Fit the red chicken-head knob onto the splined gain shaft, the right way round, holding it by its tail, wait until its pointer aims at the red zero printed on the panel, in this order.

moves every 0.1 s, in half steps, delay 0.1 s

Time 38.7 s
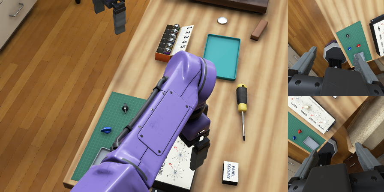C551 R514680358500600500557500418094e472616286 L472681457500600500558500418094e393606434

hold
R493506511500502500500
R485518525500508500500
R471534548500516500500 L500500500
R459550572500524500491
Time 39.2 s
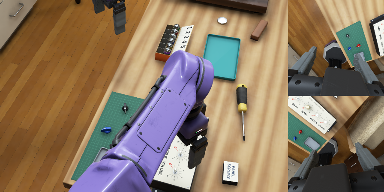C551 R513682360500600500556500417094e472616287 L472681457500600500558500418094e393606434

R446564591500528500500e514486576
R439576602500532500483e514488590
R435584607500534500500e513494601
R435588607502536500490e511498610
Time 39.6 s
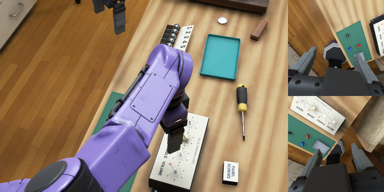C551 R506691373500600499542499409075e474613298 L472681457500600500558500418094e393606434

R437594608502536500500e507506616
R438598606502536500489e504512619
R439602602502536500500e502522620
R442608597502538499494e498532619
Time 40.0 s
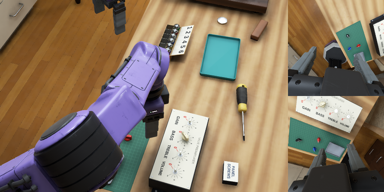C551 R496706390500600499524499403054e475613316 L472681457500600500557500418094e393606434

R446614589502538499500
R450622580502536499500
R458622568502534500500
R468618552502532500500
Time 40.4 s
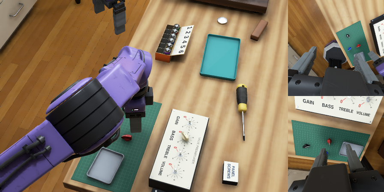C551 R488723403500600499505499400048e475619335 L472681457500600500557500418094e393606434

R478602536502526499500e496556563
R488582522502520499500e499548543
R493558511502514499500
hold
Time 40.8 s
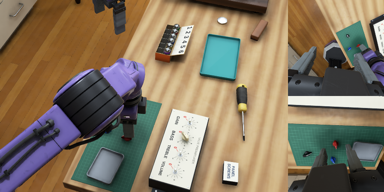C551 R485739409500600499491499400048e474628347 L472681457500600500557500418094e393606434

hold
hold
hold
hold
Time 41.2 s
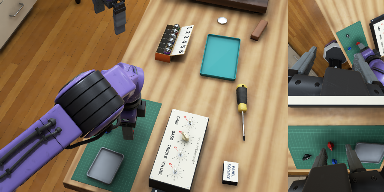C551 R485742410500600500488500401048e474630349 L472681457500600500557500418094e393606434

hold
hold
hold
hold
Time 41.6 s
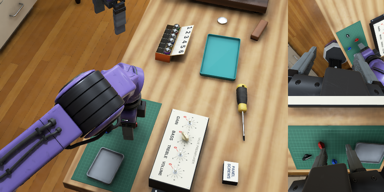C551 R485742410500600500488500401048e474630349 L472681457500600500558500418094e393606434

R505500514500496500500
R511500530500490500490
R520504553500480500500
R524510568502474500480
R520528559502476500500
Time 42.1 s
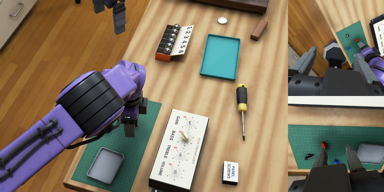C551 R486742413500600500493500400048e474633350 L472681457500600500558500418094e393606434

R514546543502484500474
R507552522
R504546509
R501530502
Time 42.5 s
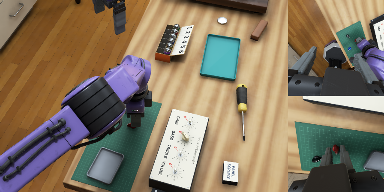C551 R489747421499600500503500400022e473642355 L472681457500600500557500418094e393606434

hold
hold
hold
hold
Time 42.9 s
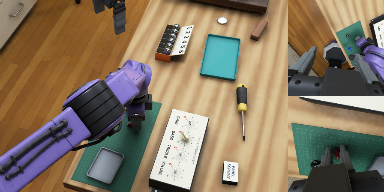C551 R489751421500600500503500400022e473645356 L472681457500600500557500418094e393606434

R500500500500500500478
hold
hold
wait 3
R500482500500508500500
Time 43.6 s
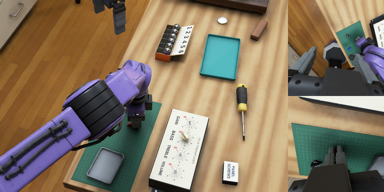C551 R489751421500600500503500400008e473645356 L472681457500600500558500418094e393606434

R502460499500520500500e500472492
R509428498500538500500e498450485
R522406495500554500500e497438479
R548402490500566500500
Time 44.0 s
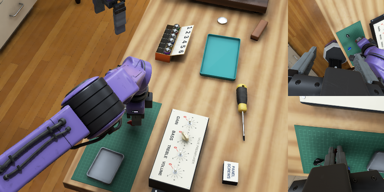C551 R490747421500600501495501400008e473641355 L472681457500600500558500418094e393606434

R577412483500574500500
R605430477500578502500
R622450476500580502500
R631466474500580500500
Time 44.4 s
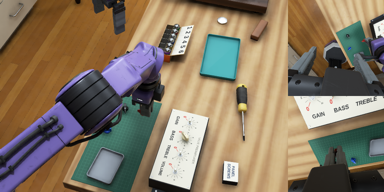C551 R499732419500600501459501409008e473634352 L471680457500600500558500418094e393606434

R633480472500578500500
R622494474500572498500
R605508477500564498500
R574522484500548498500
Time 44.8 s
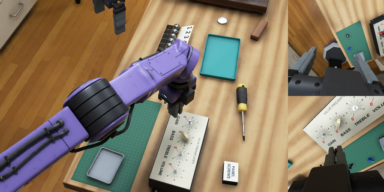C551 R519728415499600500425500434008e475639351 L472681457500600500557500418094e393606434

R546532491500532498500
R524528496500518498500
hold
hold
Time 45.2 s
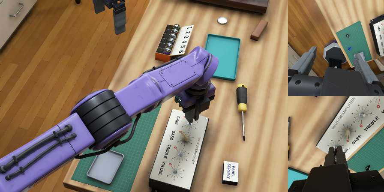C551 R529732413500600501412500452008e476648353 L472681457500600500557500418094e393606434

hold
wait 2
R500504500
R500508500
R500512500
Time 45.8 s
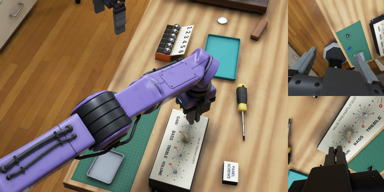C551 R529733412501600501412501453008e476649353 L472681457500600500557500418094e393606434

R500514500
R498514500
R500514500
R500514500
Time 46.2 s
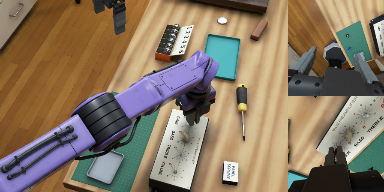C551 R529735412500600501412501453008e476651354 L472681457500600500557500418094e393606434

R500518500
R500518500
R500522500
R500524500
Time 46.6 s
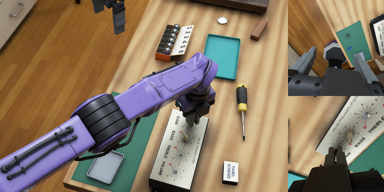C551 R529736413501600501412501453008e476652354 L471680457500600500558500418094e393606434

R500528500
R500532500498500501500
R500536500
R500536500
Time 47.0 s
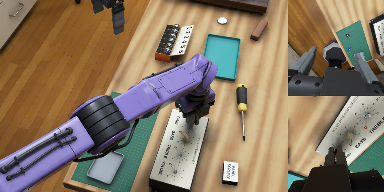C551 R529737413501600501412502453008e476654354 L471680457500600500557500418094e393606434

R504504501500500500500
R502504500
hold
hold
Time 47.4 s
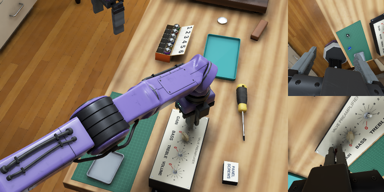C551 R529738413501600501412501453008e476654355 L471680457500600500557500418094e393606434

R502504500500500500500
hold
R500504500
R500500500 L502502500
